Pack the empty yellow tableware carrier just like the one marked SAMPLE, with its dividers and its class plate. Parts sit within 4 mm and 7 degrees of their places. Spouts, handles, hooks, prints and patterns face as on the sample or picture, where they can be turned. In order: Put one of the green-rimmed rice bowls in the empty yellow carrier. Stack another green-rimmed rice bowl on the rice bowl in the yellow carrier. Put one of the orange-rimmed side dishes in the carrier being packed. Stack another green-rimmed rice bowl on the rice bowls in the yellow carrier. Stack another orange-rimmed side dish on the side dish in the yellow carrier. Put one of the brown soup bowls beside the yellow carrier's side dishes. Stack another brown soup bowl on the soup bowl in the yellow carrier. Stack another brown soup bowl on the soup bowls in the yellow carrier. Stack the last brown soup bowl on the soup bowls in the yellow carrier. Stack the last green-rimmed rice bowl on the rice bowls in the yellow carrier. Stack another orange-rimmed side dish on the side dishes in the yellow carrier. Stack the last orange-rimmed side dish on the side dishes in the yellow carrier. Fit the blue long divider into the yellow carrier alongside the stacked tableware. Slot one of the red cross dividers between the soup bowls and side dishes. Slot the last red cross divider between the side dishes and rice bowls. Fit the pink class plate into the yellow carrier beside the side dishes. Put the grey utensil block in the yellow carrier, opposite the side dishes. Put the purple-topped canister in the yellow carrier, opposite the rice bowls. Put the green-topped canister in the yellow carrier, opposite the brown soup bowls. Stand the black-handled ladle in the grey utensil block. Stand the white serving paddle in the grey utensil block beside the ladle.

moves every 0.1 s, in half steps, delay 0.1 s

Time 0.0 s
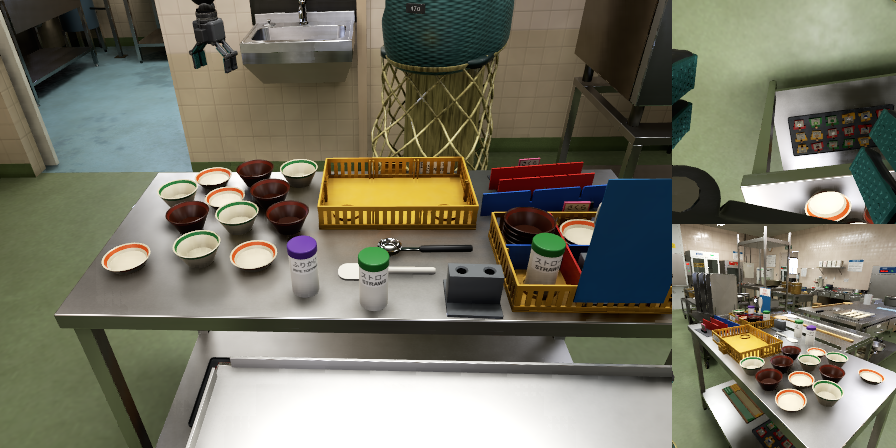C534 R399622653500600500588500452112e455458660

hold
B503500506
B510500520
R500500494 B519501537
B526501551
R501502489 B530502557
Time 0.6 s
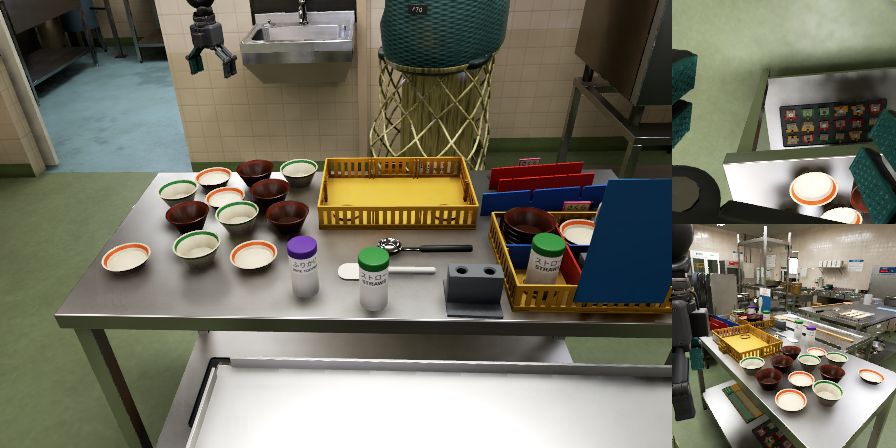C534 R401622633501600499592499460112e455458649

B530502558
B527501552
B520501539
B512500523
R500498508
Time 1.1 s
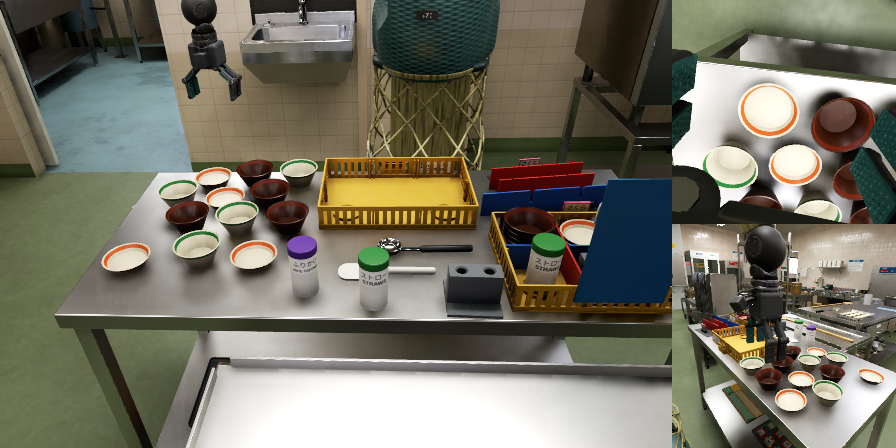C534 R411622588500600501597500477112e463458612

hold
hold
hold
hold
R504500499500498500500
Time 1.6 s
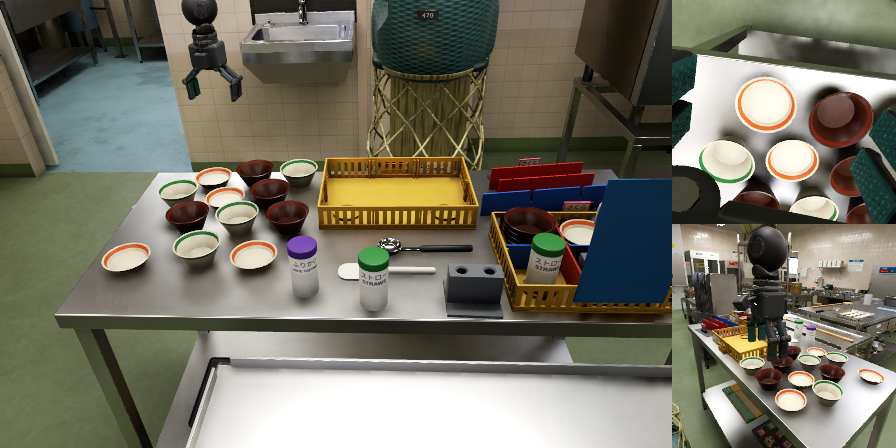C534 R412622587500600500598500478112e463458609

R511502495501492498500
R527506479502482493500
R545512462504470486500e491510492
R560518451508458483500e485516490
R575518444506446479500e484518488
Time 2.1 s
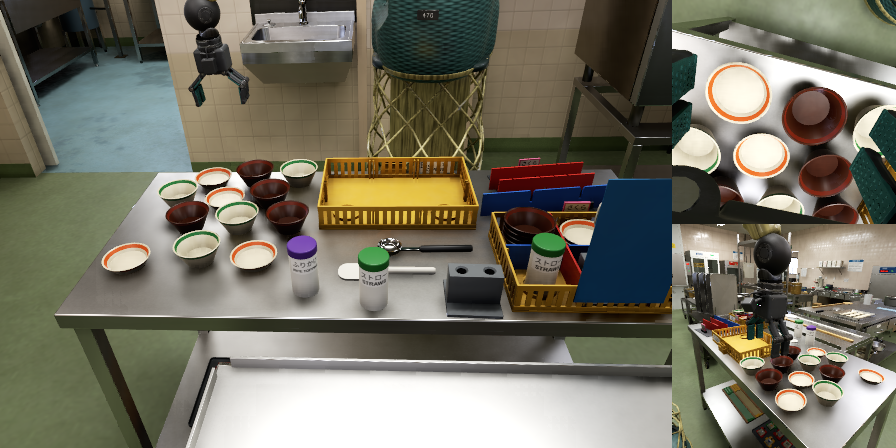C534 R419624582507600504600493496112e463459608

R584514440508436477500e483520486
R593510439510430476500e479524485
R593506439510426476500e478526483
R587500441508424477500e476526484
R579494443507426481500e475528487
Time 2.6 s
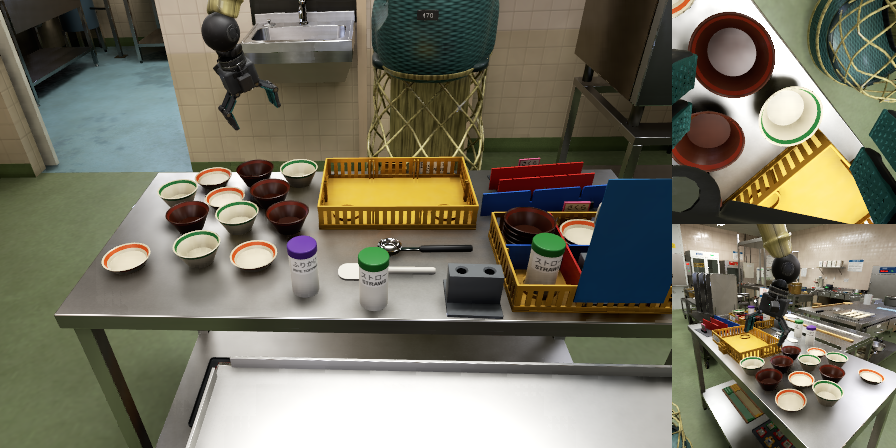C534 R445627564520595525574469560112e458467602

R569488444506428484500e478526488
R557482446507432488500e480526487
R547480448506440492500e480524489
R536480452503448495500e483520491
R527482459501458496500e488516493
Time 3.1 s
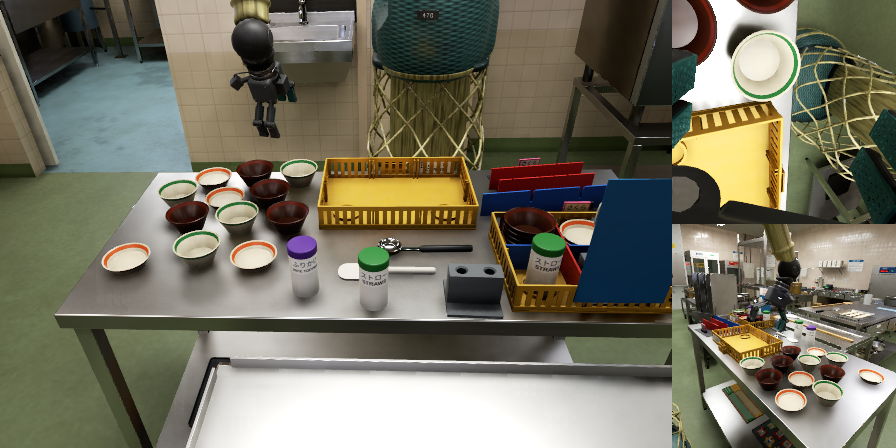C534 R459623550510591539526460588112e454472599

R519484467499468498500e490512495
R512488478500480500500e493510498
R507492489500490500500e496504499
R503498497
hold
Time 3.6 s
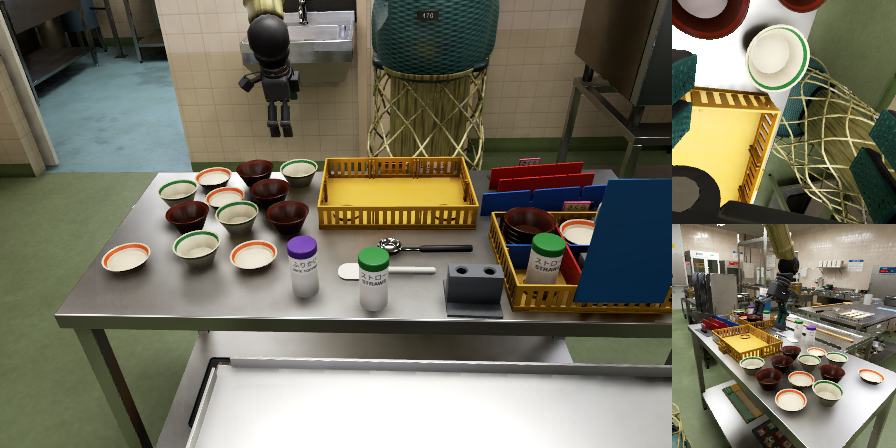C534 R463620544502591541506459591112e452475598

hold
hold
R502506501500498500482
R506516500500494500460
R508522500500494500460
R508524500500494500460
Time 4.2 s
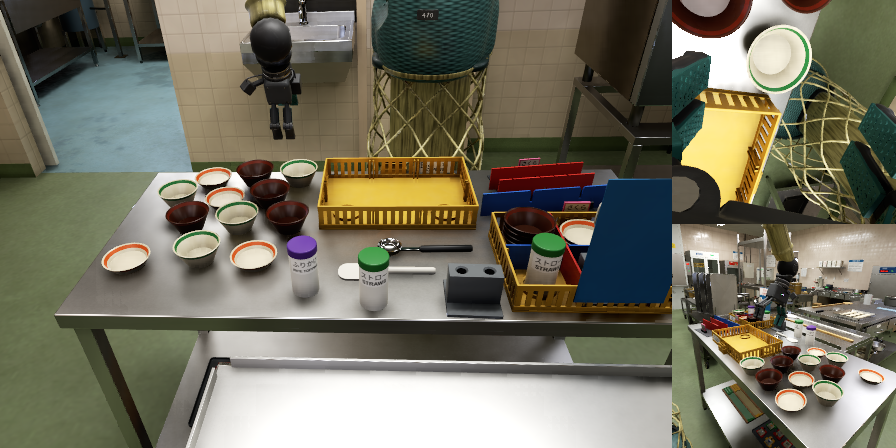C534 R464622544501591541503459591089e452476596

R508528500500492500468
R510534499500490500468
R514546498500486500500
R520562498499480498500
R523578499499478498500
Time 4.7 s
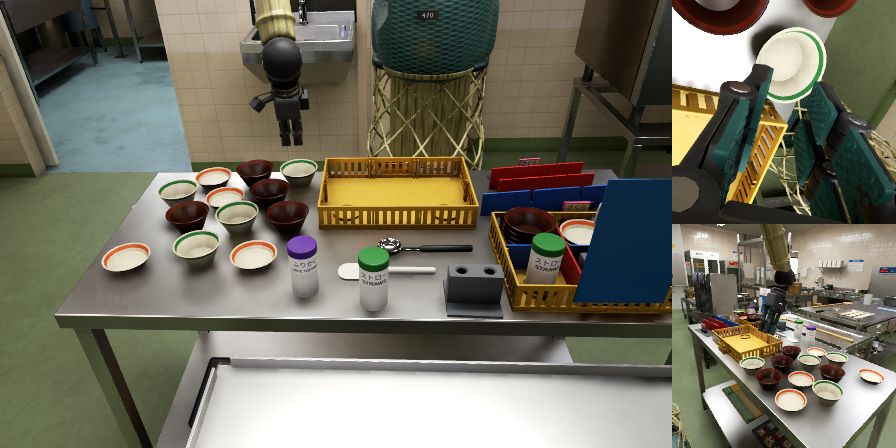C534 R467633543497591541494459591028e454481590

R521584502500478500500
R514570506500484500500
R507548510500492500500
R500524508
hold
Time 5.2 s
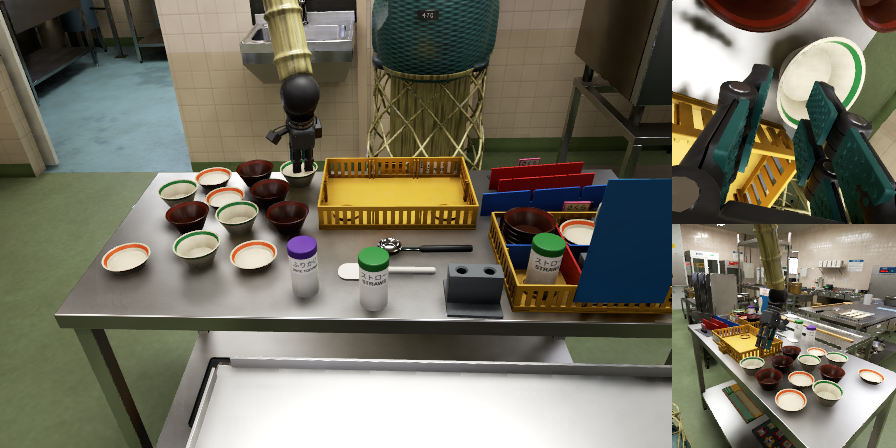C534 R470651545492591541480458589028e458493579

hold
hold
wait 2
R499520511
R497540520498502501500
R496544522
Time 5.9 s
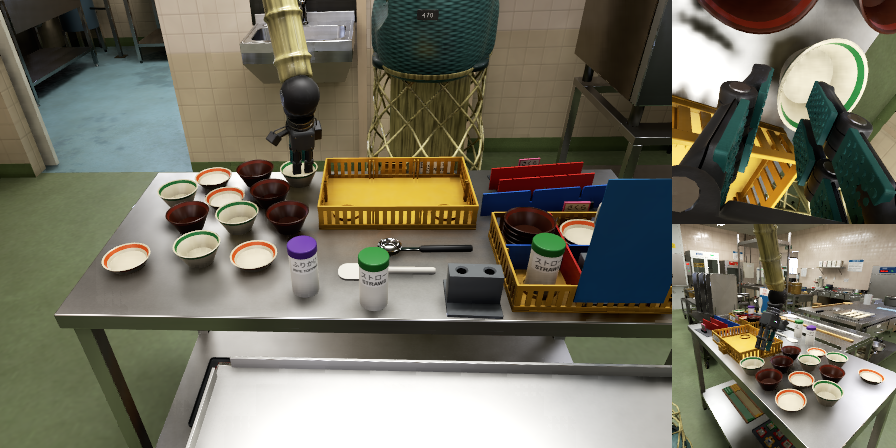C534 R470653546492591540480459589028e458495578

R497536518
R498528513
R499522511
R500512506
hold
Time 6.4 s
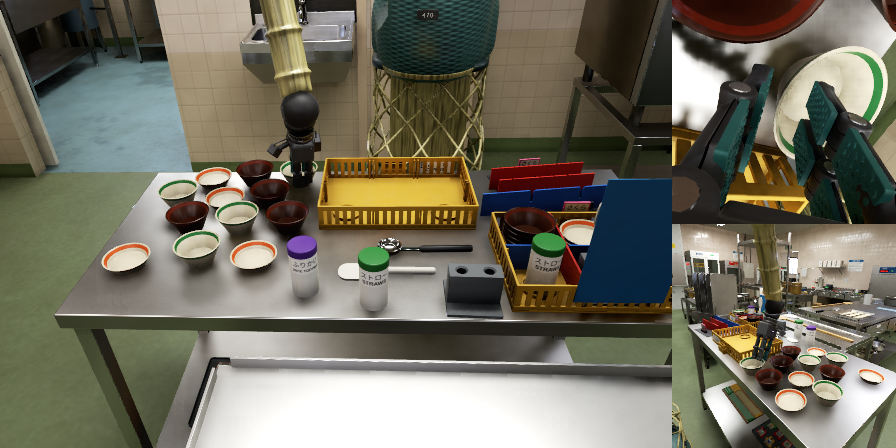C534 R469662550492591540481459589028e458500575

hold
R500498500500500500472
hold
hold
hold
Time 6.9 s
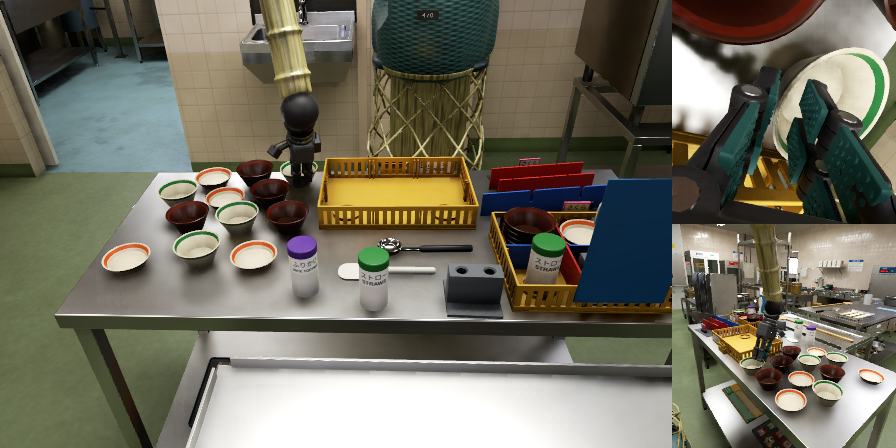C534 R469663550492591540481459589008e458501575

hold
hold
R500474500
R500446500
R502418501
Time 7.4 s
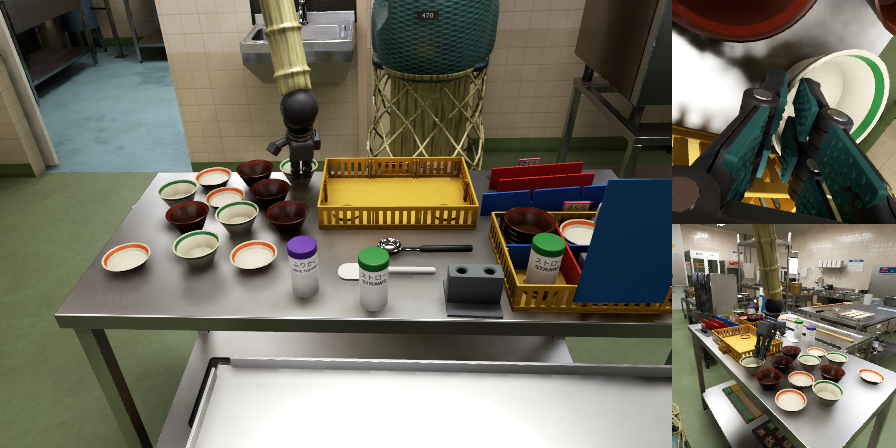C534 R469659550492591540481460590008e458499576

R511404501
R541418492500504500500
R573444487502506499500
R594472480502508499500
R604492477502508499500
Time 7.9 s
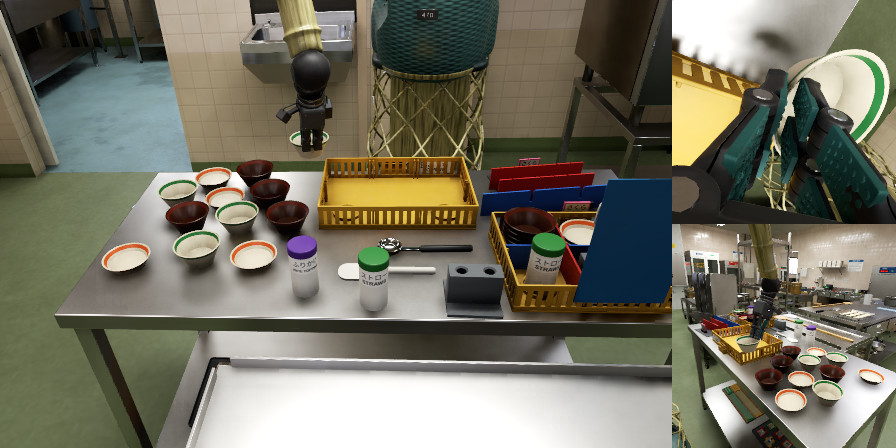C534 R483639548494592540485460590008e465483583

R606500479500508500500
R606500479500510500500
R607500481499510498500
R607500481499510498500
R606500479499510498500
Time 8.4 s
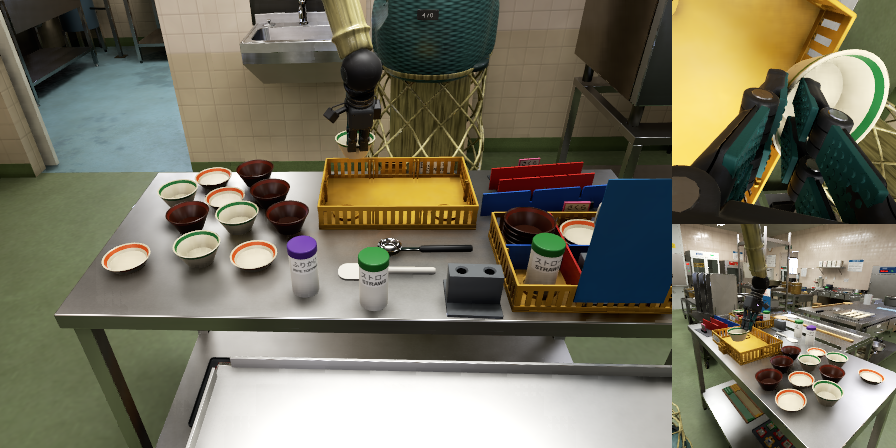C534 R510639543497591540492459591008e478484576

R606500477500508500500
R606500479500508500500
R606500479499510498500
R604500479499510498500
R603502480500508500500
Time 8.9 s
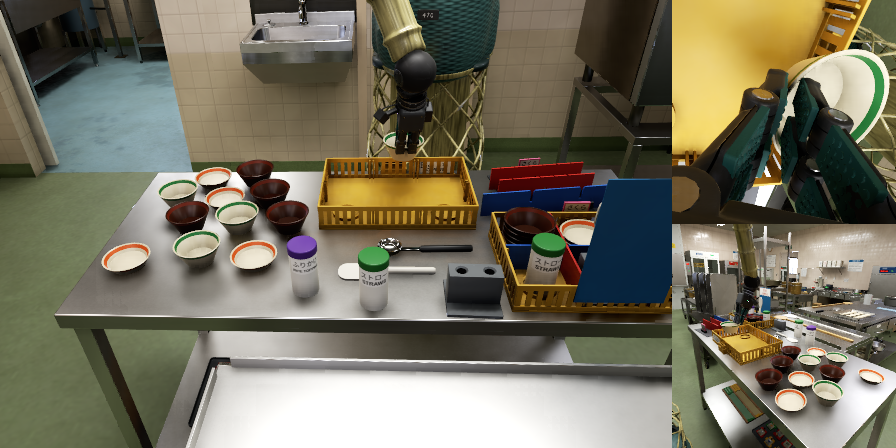C534 R542639536500591541501459591008e499488569

R601510481500508500500
R592520481499508498500
R553536488
R516546497
R498532501
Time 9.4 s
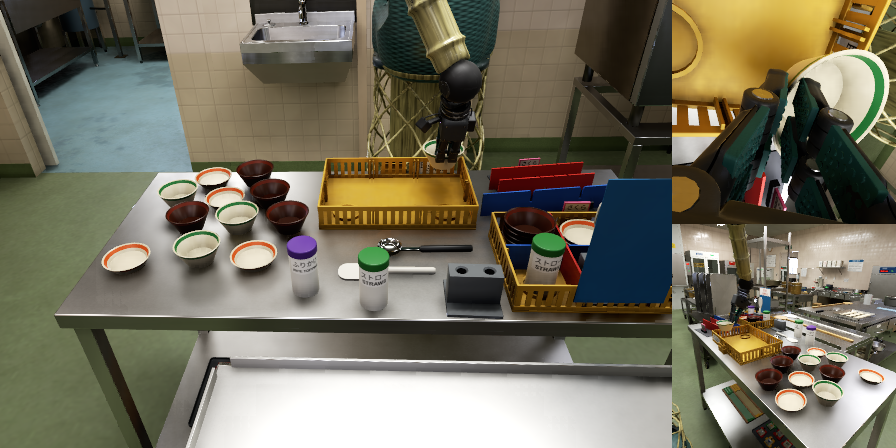C534 R561646533503591541505459591008e511497563

R496510501
hold
hold
R499524498
R499550498
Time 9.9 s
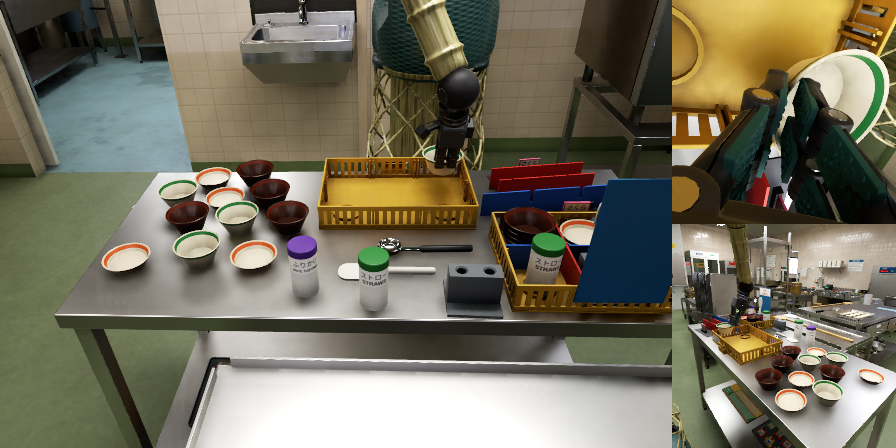C534 R560650533503591540505460591008e511499562

R499554498
R500544500
R501532502
R500522500500500500512
R499510498
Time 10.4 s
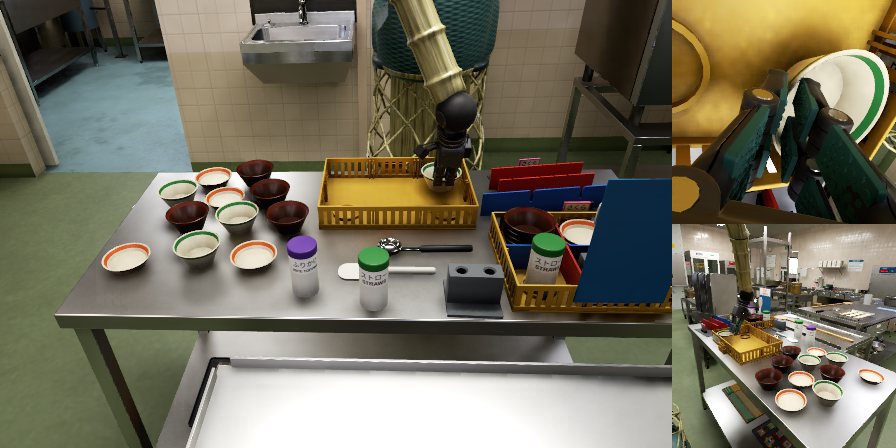C534 R560660533503591541505459591008e513507558

R500504500
hold
hold
hold
hold
R499472490
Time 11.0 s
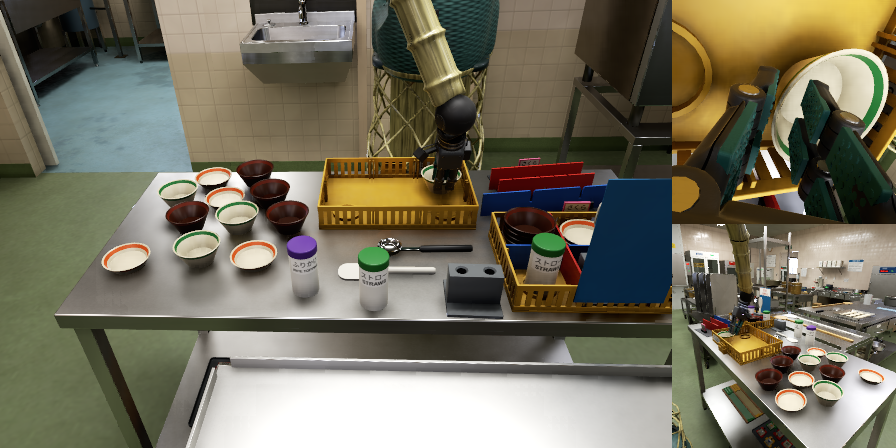C534 R560661533503591541505459591020e513508558

R493448477
R463448467
R429464465500500500504
R406480465
R399492468
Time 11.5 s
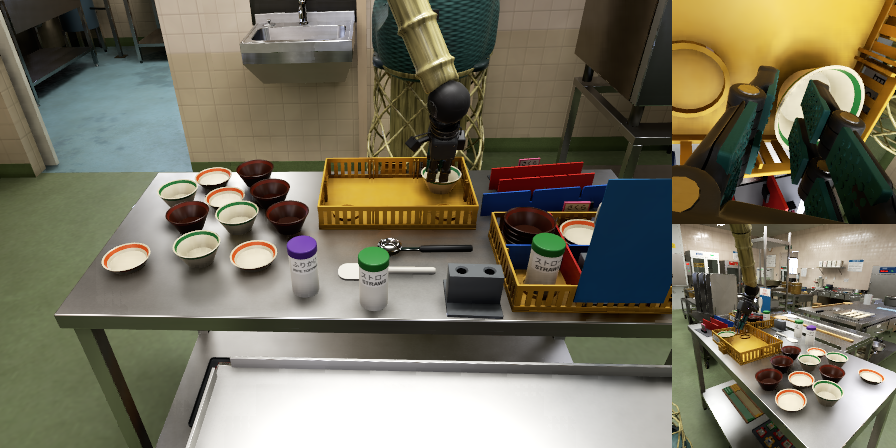C534 R549651525503591541505459591024e502502561

R395494469
R397494468501500502503
R397496468
R397496468
R397496470
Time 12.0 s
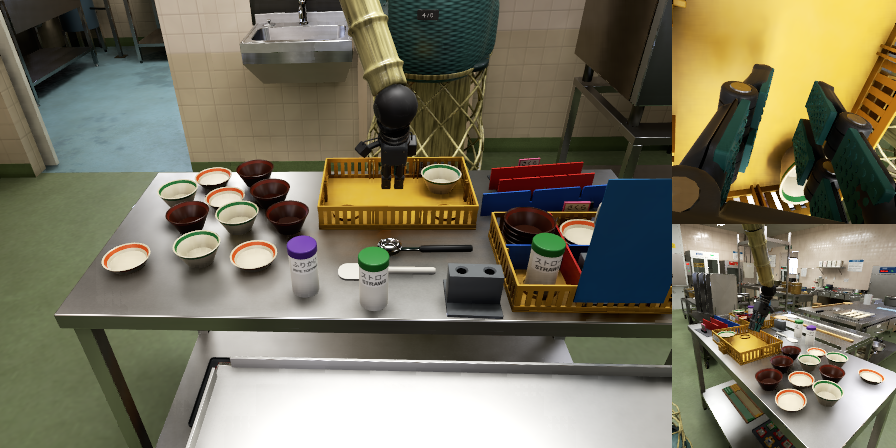C534 R523650517503591541505459591027e489504562

R397496470
R397496470
R397494468
R397494468
R397496470
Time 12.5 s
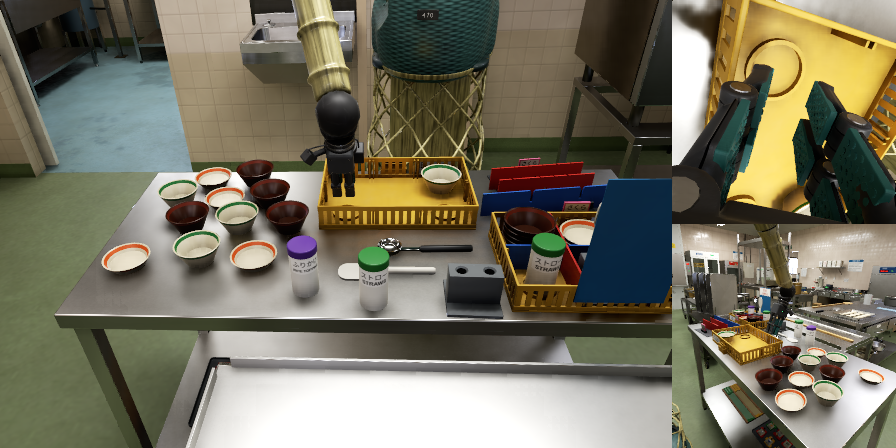C534 R491648507503591541505459591027e471509565

R397496470
R399496468
R397496468
R397496470
R397494470
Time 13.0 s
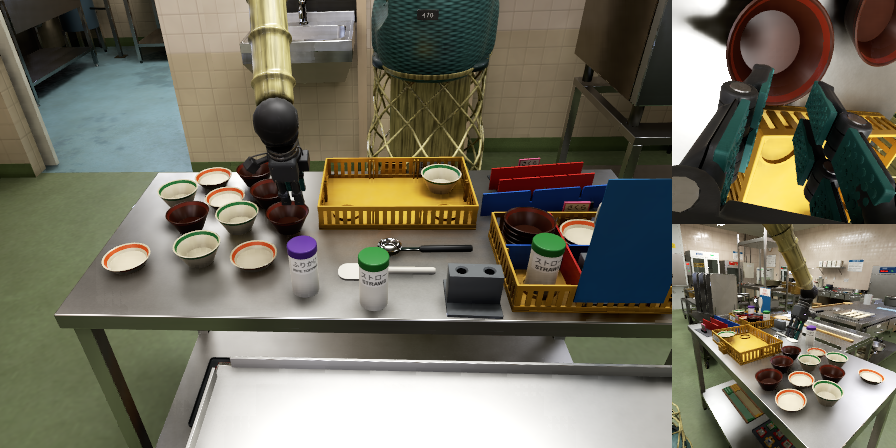C534 R465647499503591541505459591027e462516567

R399496469
R399498469
R402502473
R427516486
R458526498
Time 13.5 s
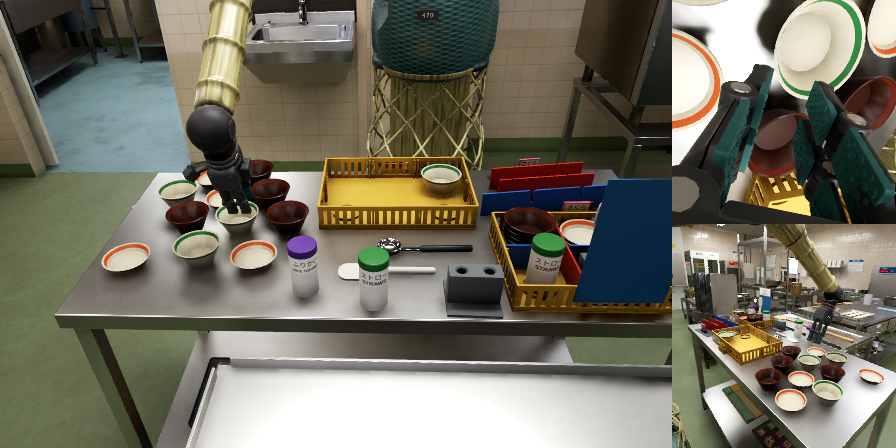C534 R437646491503591541505459591027e453529567

R484518503
hold
R502498501
hold
R501504502
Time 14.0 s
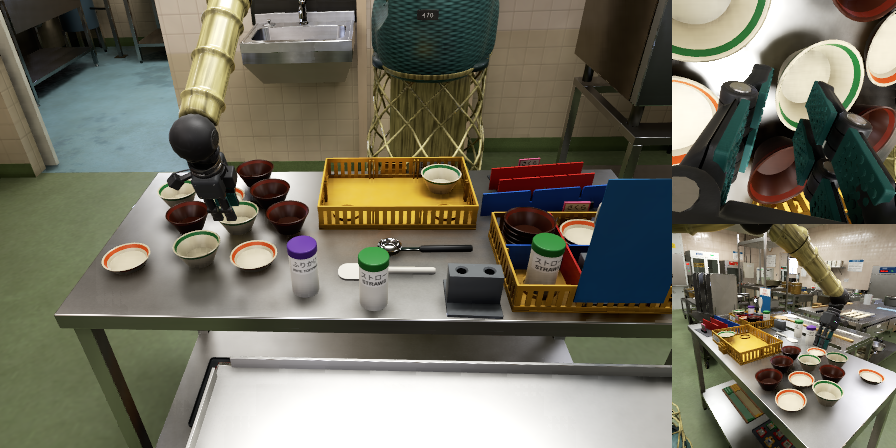C534 R431650490503591541505459591027e452534567

R503522510
R508540519
R506546521
R503540518
R502532514
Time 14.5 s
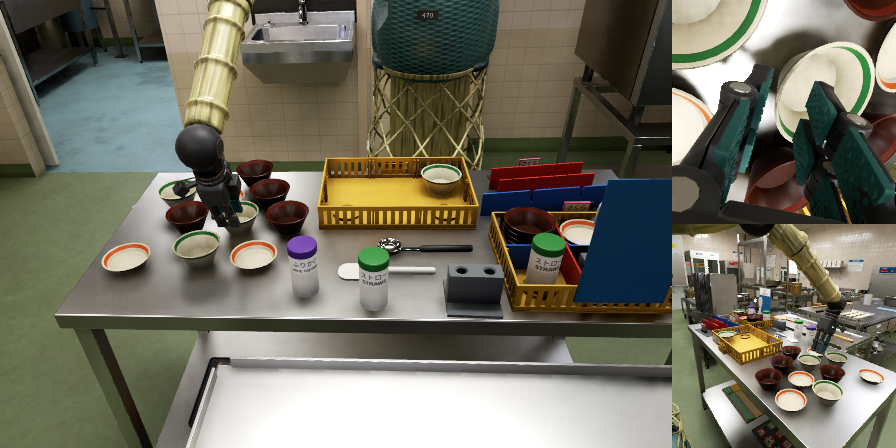C534 R432658494503591541505459591027e451536567

R503522512
R502512506
R501502502
hold
R502498499500502500473
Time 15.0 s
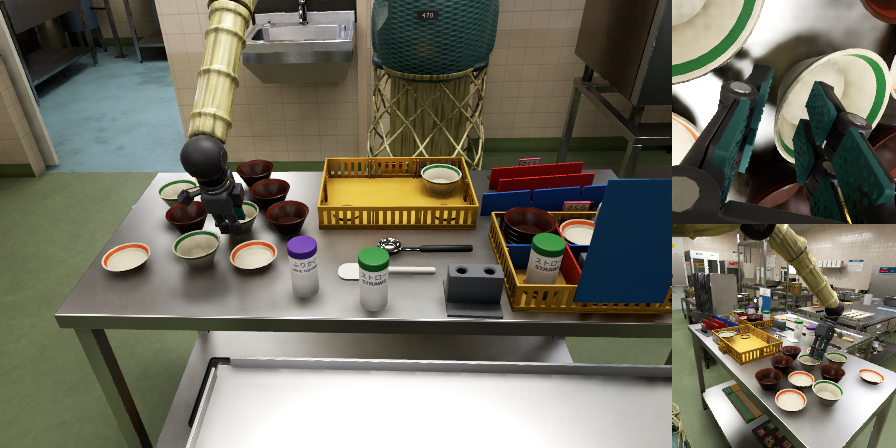C534 R432663496503591541505459591027e450538567

hold
R501498502500500500500
hold
hold
R502500499
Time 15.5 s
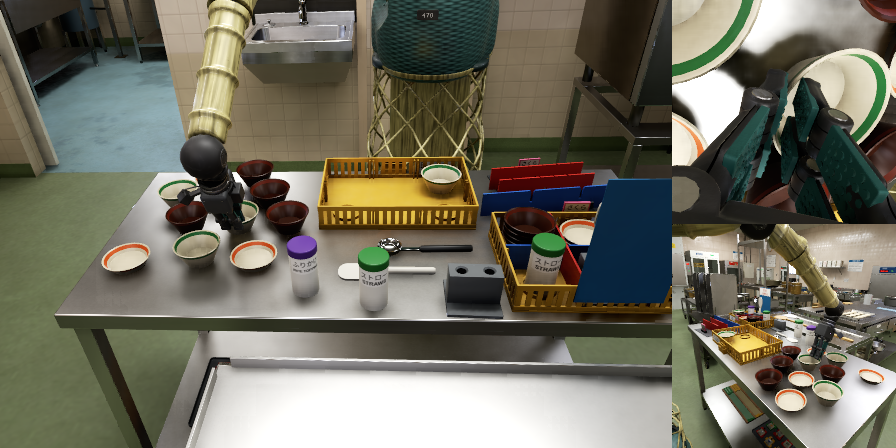C534 R432663496503591541506459591008e450538567

hold
hold
hold
R500474500
R504446501e489460514
R523424508e496434516
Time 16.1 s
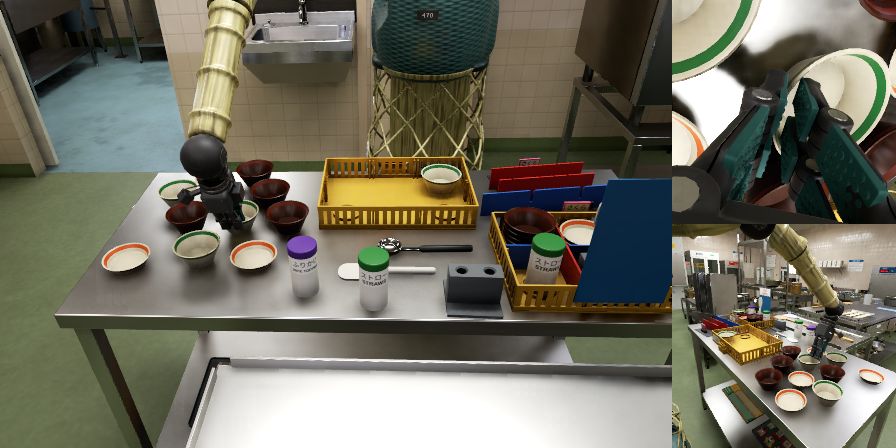C534 R432660496503591541506459591008e449533568

R546414514e507416517
R565416516
R577426521500500500500
R587446526
R594462528
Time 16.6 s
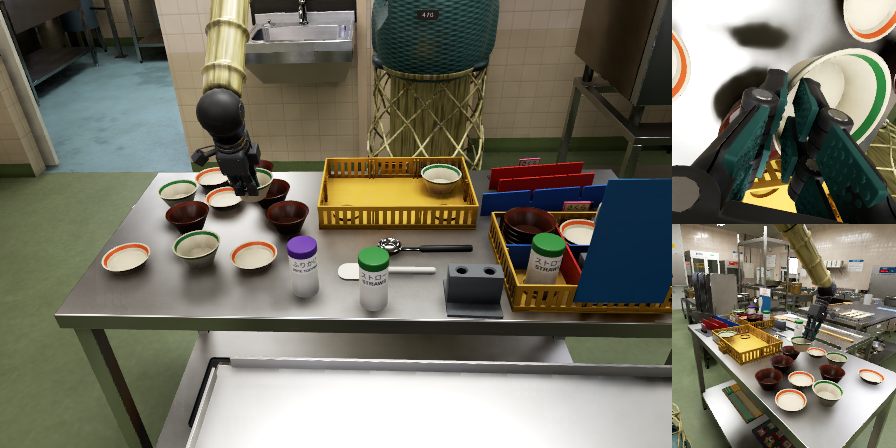C534 R445640500502592540506460592008e452514572

R600476529500500500500
R604486527
R605494529
R605496529499502498500
R604498527
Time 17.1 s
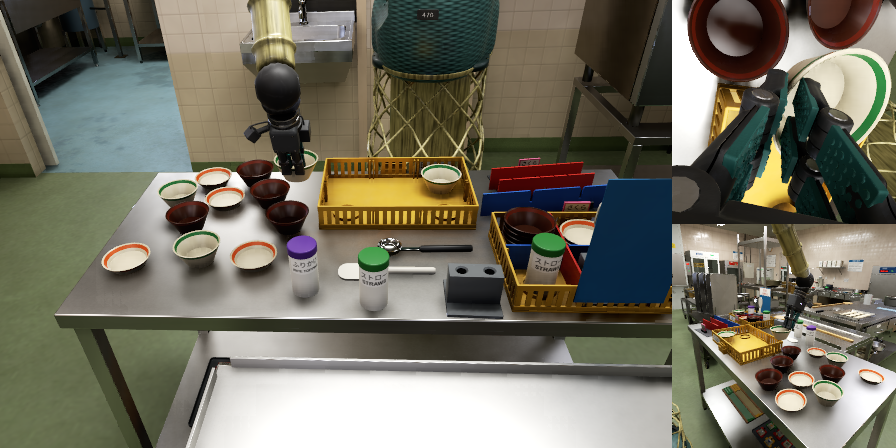C534 R472634508502592539506461592008e462499573

R602498528498500499500
R603500530
R605498529
R605500529500500500500
R602500528
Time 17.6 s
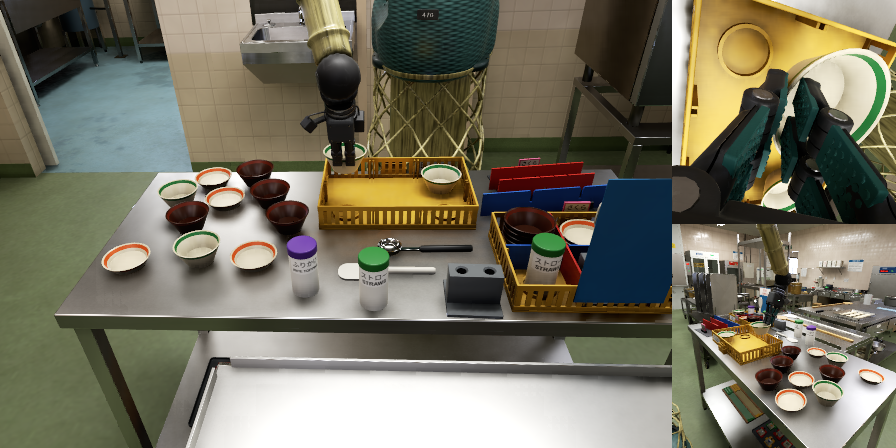C534 R501634516502593538506462592008e475492572

R602498528
R602498528498500499500
R603502530
R603504530
R602508528
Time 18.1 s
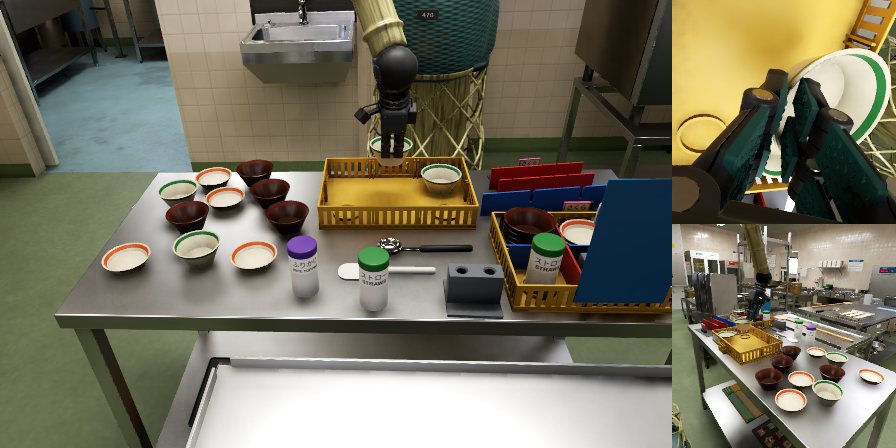C534 R529634524502593536506464593008e491487570

R600512527498500501500
R596526528
R589538526
R561546517
R531544507
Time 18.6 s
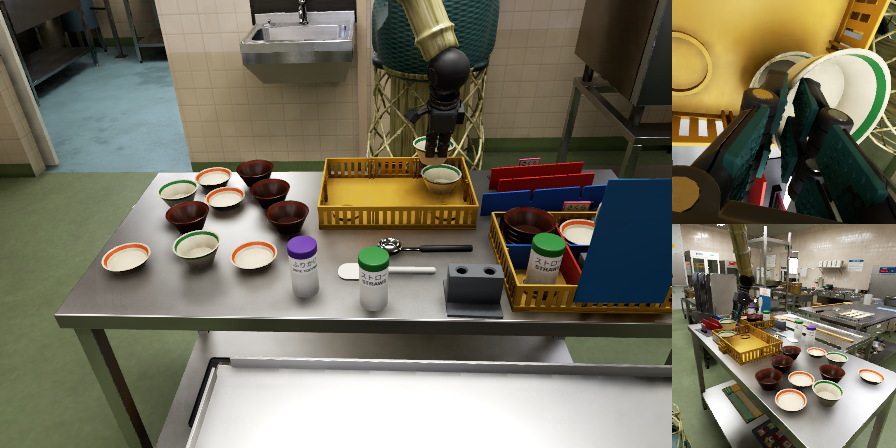C534 R556640532501594535506465593008e510489567

R511526503
R502508501
hold
hold
R498520501498500499500
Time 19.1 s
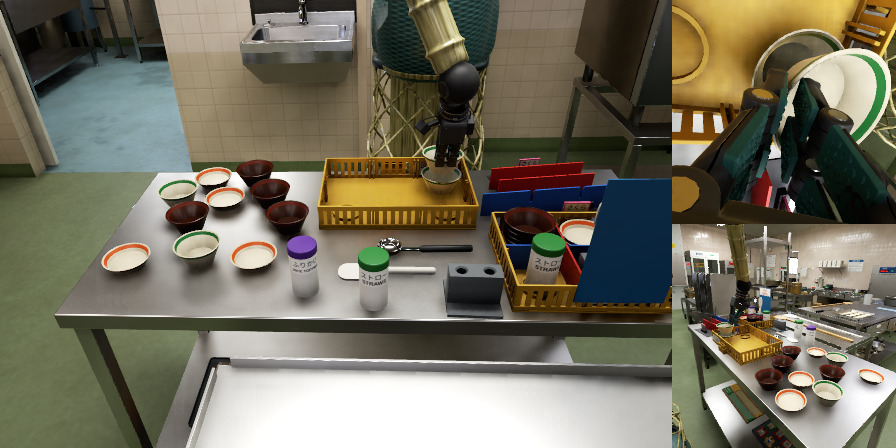C534 R561647533502594535506465593008e513494564

R496540501
R498540501
R500532500
R501524502
R500516500498500501512
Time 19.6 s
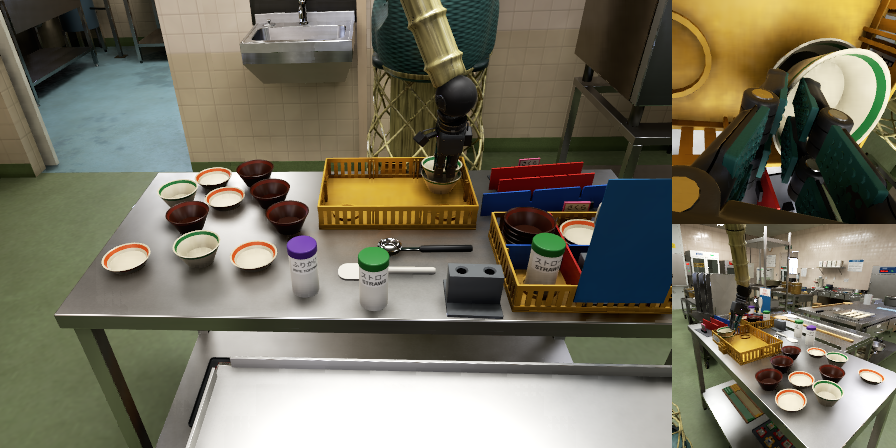C534 R560655534503594534506465594008e514499561

R500508500
hold
hold
hold
hold
R499472490
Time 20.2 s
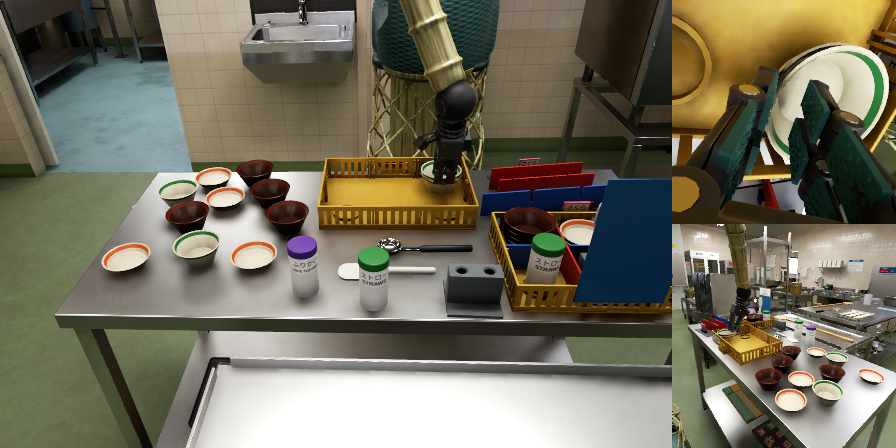C534 R560657534502594534506466594020e515501561

R492448481
R461448480501496502500
R426466482502492501500
R404484485504488501500
R394494488504488501503
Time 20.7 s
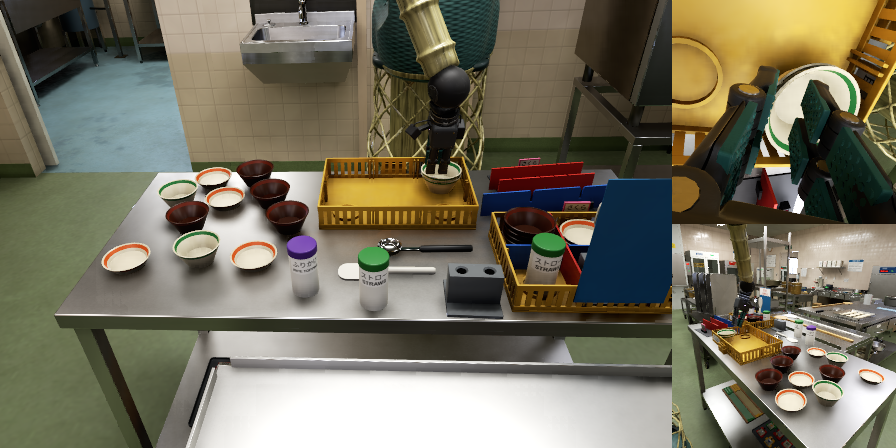C534 R552647530501594534503466594020e508495564

R393500490505488503500
R395500491505486503500
R395500491505486503500
R395500491505488503500
R393500490505488503500
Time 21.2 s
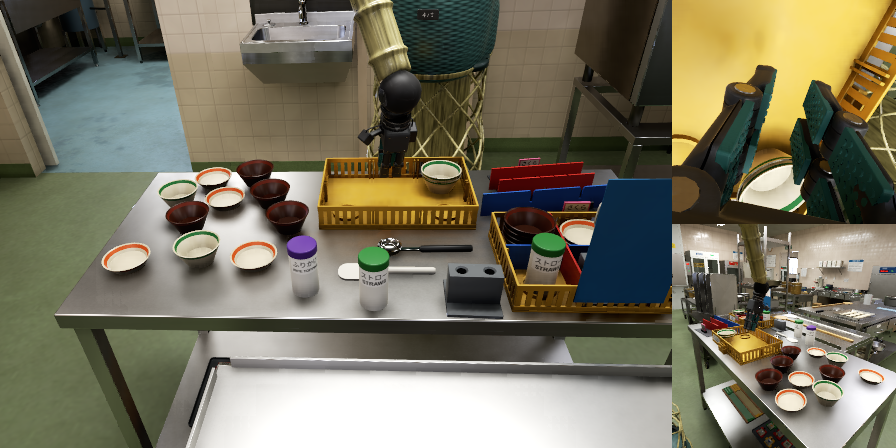C534 R519647526495592538491461592023e488496566

R393500490505488503500
R395500491505488503500
R395500491505486503500
R393498490505486503500
R395500490505488503500
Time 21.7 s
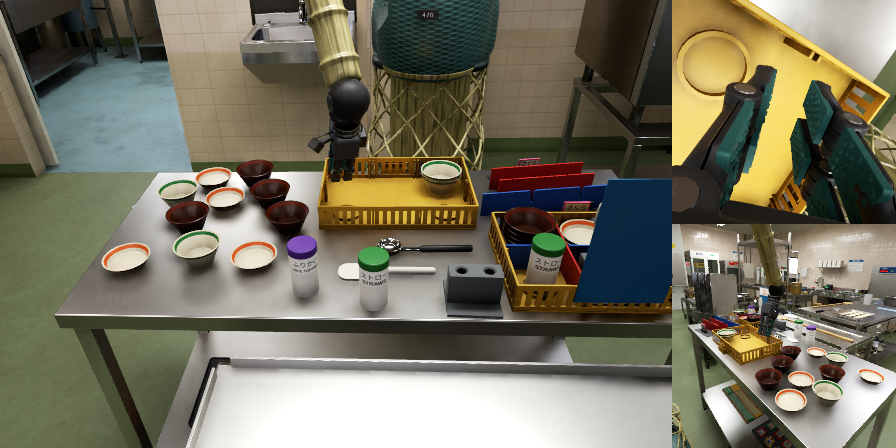C534 R493647523489590542482457589023e476498568

R395502490505488503500
R395506491507488502500
R395510491506488500500
R397512489504488501500
R395512490505488503500
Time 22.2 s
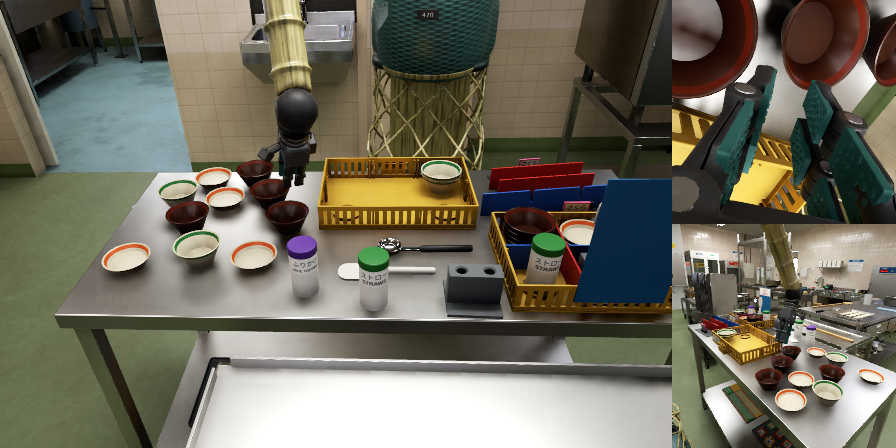C534 R463648520484588545472452583023e464504570

R397514491505488503500
R398518493505488503500e462538505
R405522495505488503500e464542504
R426528503504490501500
R455530511
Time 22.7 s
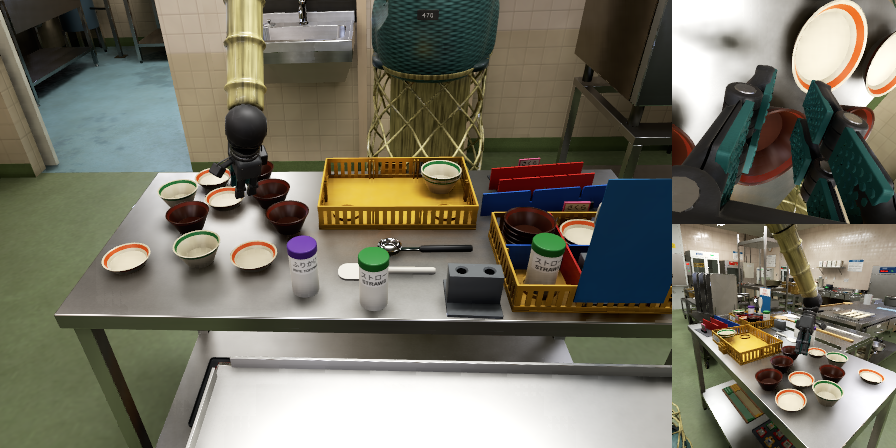C534 R434653518478585548464448577023e453515572

R481518508
hold
R504500501
hold
hold
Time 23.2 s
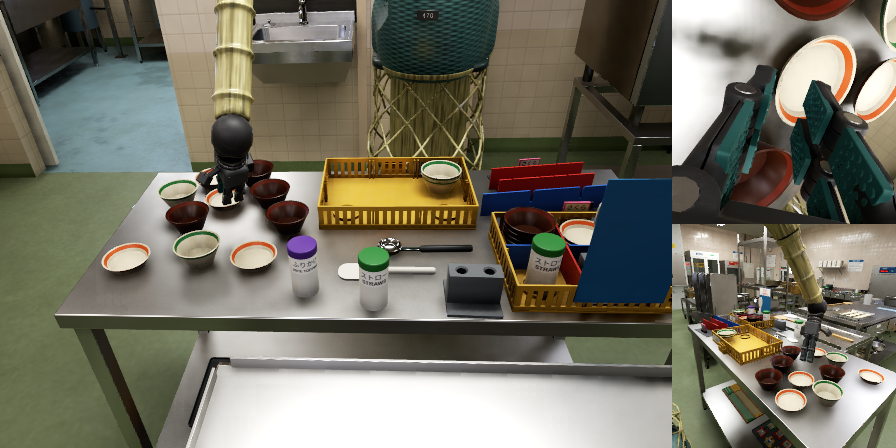C534 R428657519477585548462447576023e450519572

R500498500
hold
R502496499
hold
hold
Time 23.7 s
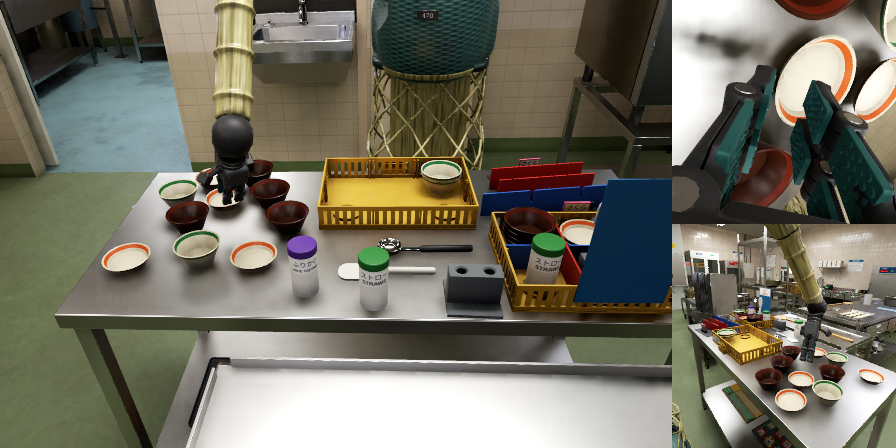C534 R428657519477585548462447576023e450518572

hold
R495520512
R490540524
R489546526
R489538520
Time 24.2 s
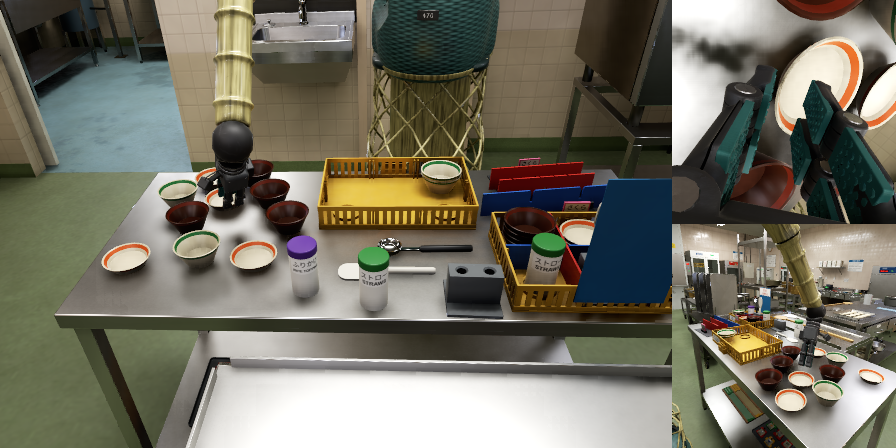C534 R426664523477585548462447576023e449522571

R492530517
R496520514
R498510507
hold
hold
